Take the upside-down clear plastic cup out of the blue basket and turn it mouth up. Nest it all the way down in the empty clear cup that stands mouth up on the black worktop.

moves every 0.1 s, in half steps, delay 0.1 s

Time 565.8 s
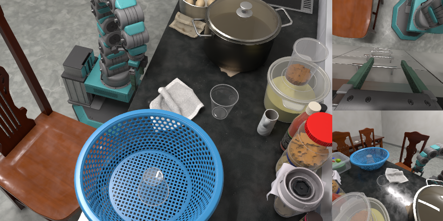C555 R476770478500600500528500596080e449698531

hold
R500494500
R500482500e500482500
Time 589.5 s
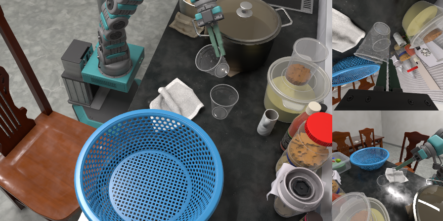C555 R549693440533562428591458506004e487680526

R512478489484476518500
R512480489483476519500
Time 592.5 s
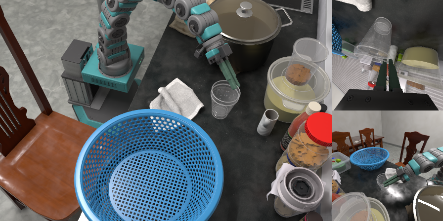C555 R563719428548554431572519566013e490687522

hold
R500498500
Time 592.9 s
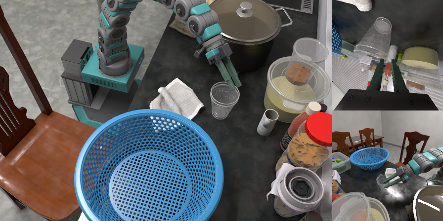C555 R564719428548554431572519566020e490687522

hold
R496492502500500500504
R494484503500500500540
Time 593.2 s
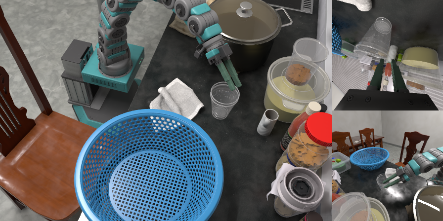C555 R563718428548554431572519566020e490687522

R489472509499500499540
R482462516497500497540
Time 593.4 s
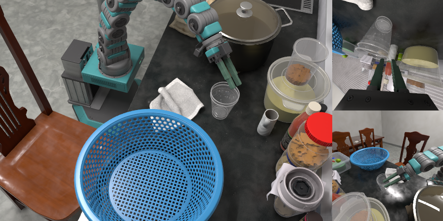C555 R563716429548554431572519566026e489686523

R468458530496500496540e478484539
R457460539496500496540
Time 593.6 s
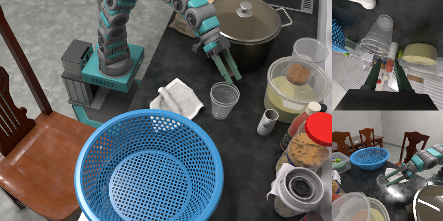C555 R559711432549552430573519566044e486684527

R453460544493500496536
R457464542493500496500
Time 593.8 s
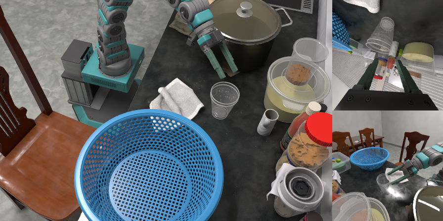C555 R554707437550549429573520566062e481682534

R466476531497500497500
R480482519497500497500
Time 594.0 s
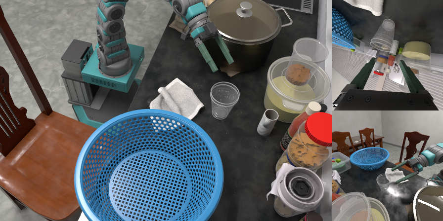C555 R550704441551547428573520565080e478680539

R489492506
hold
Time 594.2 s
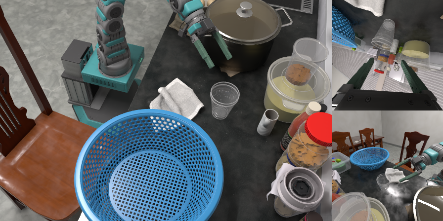C555 R549703442551546428573520565080e477680540

hold
hold
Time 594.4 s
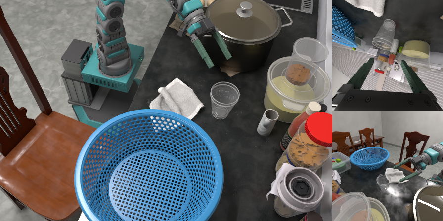C555 R549703442551546428573520565080e477680540

hold
hold
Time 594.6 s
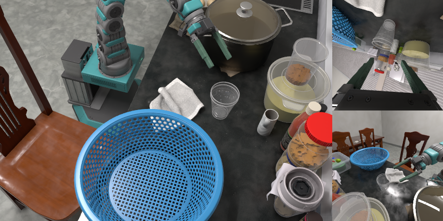C555 R549703442551546428573520565080e477680540

hold
hold
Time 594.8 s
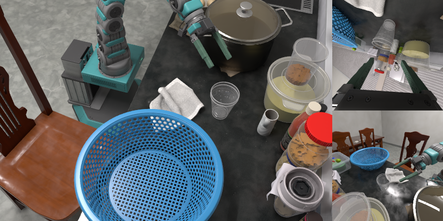C555 R549703442551547428573520565080e477680540

hold
hold
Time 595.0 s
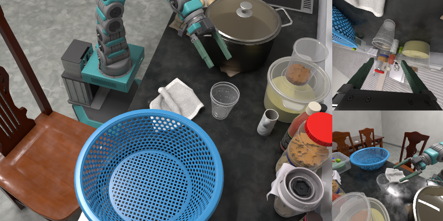C555 R549703442551547428573520565080e477680540

done
